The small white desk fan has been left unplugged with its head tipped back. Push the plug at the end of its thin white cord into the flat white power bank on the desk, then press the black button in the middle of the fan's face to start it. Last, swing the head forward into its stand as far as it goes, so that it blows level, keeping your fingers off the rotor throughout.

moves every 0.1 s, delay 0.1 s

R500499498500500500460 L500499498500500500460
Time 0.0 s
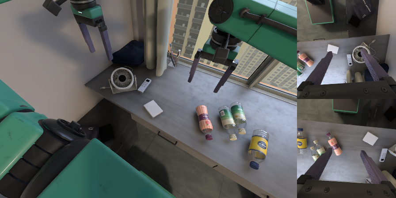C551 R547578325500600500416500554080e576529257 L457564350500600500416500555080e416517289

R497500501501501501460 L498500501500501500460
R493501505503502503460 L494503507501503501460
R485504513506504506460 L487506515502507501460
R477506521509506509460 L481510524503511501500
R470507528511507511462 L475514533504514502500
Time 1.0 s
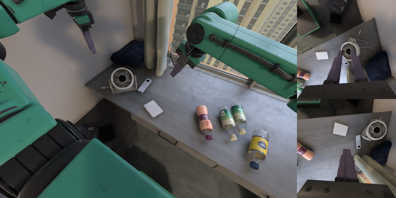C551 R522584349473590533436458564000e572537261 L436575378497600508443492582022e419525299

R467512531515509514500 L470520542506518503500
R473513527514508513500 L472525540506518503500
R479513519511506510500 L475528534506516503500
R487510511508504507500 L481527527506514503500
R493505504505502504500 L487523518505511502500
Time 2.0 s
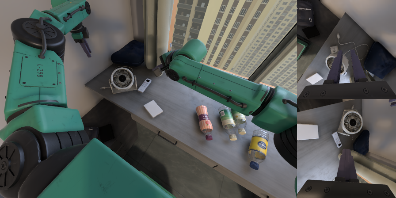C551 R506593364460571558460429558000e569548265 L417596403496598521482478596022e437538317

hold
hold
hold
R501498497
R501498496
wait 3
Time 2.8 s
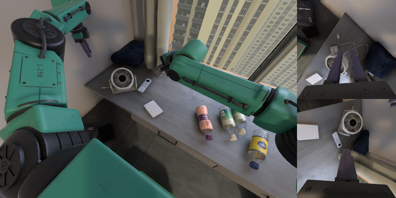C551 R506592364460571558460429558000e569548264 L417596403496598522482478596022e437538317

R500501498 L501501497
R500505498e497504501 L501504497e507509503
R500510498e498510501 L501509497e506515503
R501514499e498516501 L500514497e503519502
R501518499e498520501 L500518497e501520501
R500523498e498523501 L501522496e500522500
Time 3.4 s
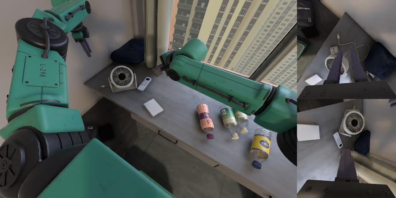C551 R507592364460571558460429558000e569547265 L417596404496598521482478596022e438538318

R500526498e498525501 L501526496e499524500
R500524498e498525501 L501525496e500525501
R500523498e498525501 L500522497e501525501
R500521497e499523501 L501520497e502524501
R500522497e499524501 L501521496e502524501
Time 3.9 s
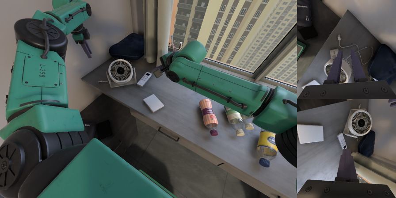C551 R507594364460571558460429558000e569548265 L417597403496598521482478596022e437538317

R501522498e498524501 L501521497e502524501
R501521499e498523501 L501521497e502524501
R500521499e498523501 L501521497e501524501
R500521498e498523501 L501521497e501524501
R500521498e499523501 L500521496e502524501
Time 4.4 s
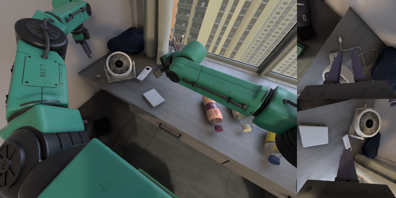C551 R507594364460571558460429558000e569548265 L417597404496598521482478596022e437538318

R500522498e498524501 L501522497e502524501
R500522498e498524501 L501521497e501525501
R501522498e499524501 L501521497e501525501
R501521498e499523501 L500521497e501524501
R500521498e498523501 L500521497e502523501
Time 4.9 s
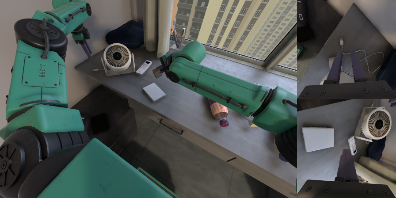C551 R507594364460571558460429558000e569548265 L417597404496598521482478596022e437538318

R500519499e498522501 L501519497e502523501
R500520499e498522501 L501519497e502523501
R500521498e498522501 L501520497e501524501
R500519498e499522501 L501519497e502523501
R501514498e499520500 L501515497e503521502
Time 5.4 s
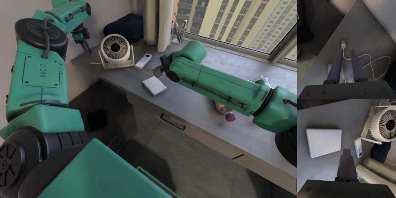C551 R506594364460571558460429558000e569548265 L417597404496598522482478596022e437538318

R501509498e499514501 L501509497e503515502
R500505498 L501504496e502507502
Le501502502
hold
hold
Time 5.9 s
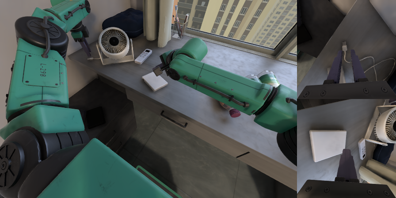C551 R506592364460571558460429558000e569547265 L417595403496598522482478596022e438537318

hold
hold
R500502499 L501503498
R500506500 L500507498
R500511501 L500511498
R500514501 L501514498
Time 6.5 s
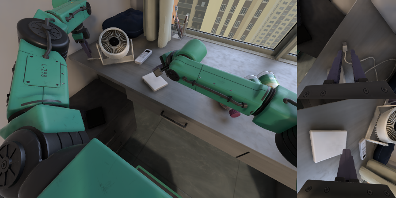C551 R506593364460571558460429558000e569548265 L417597404496598521482478596022e438538318

R500513500 L501514498
R500511499 L500510497
R500509498 L500505497500500500500
R501507498 L501502497
R501509498
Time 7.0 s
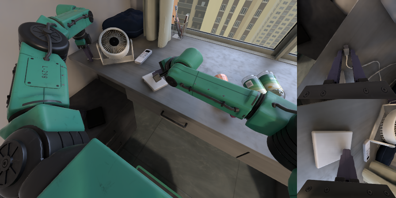C551 R506599365460570558460429558000e568552265 L417603404496598521482478596022e437540318

R501510498
hold
hold
R501512498 L500501501501500500500
R501513498 L500502502502500501500
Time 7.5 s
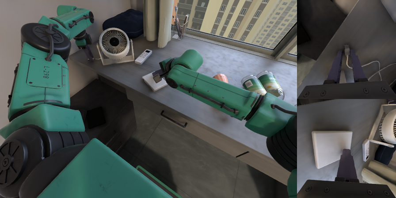C551 R506599366459569560461428557000e568552266 L417603404496598522482478596022e438540319

L500502502
hold
hold
L500501502
L500500502499500500500
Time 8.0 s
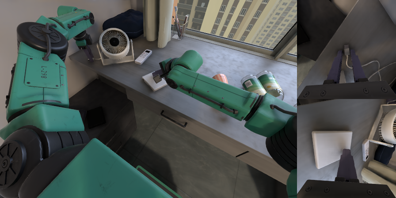C551 R506599367459568560461427556000e568553267 L417603405495597523482476596022e436540319

hold
hold
hold
L500501501
hold
hold
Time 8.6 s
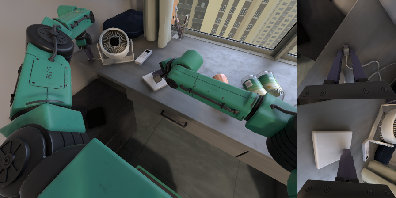C551 R506599366459568560461427556000e569553266 L417603405495597522482477596022e439541320

hold
hold
L501501500500500500478
hold
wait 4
L500500499
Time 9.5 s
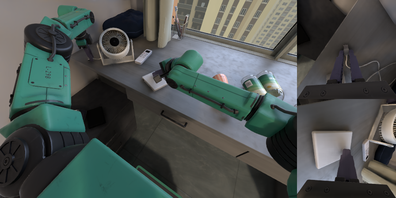C551 R506599366459568560461427556000e569553266 L417603405495597522482477596014e439541320

L501499496
L502499491
L503499487
L504499483
L506500480
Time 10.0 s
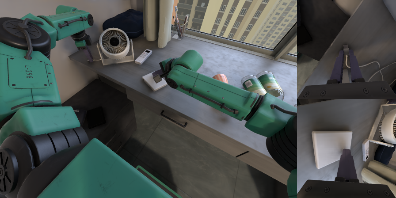C551 R506599366459568560461427556000e569553266 L418603401495597523482477596014e430536315

L506501480
L506501483e478508484
L504501489
L502502494
hold
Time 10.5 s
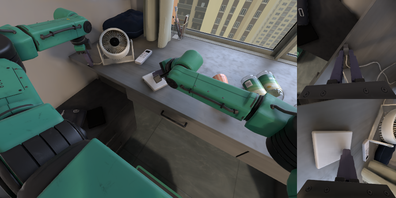C551 R506599366459569560461427556000e569553266 L421603392496597523482477596014e418538305

L501500500
L501500500
hold
hold
L500500500500500500510
L500500500500500500507
